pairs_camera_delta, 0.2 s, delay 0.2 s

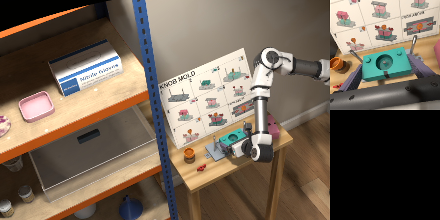R 280 120 1905, -32 -17 93, 88 -40 24, 100. Base. Camera 1611, -9 -66 -75

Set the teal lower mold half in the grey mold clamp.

position x=-3 y=+12 z=+27 rotation rx=-0.5 ry=+0.3 rz=+0.8 grip=-12 | base forward=+0 left=+0 turn_left=+0.0
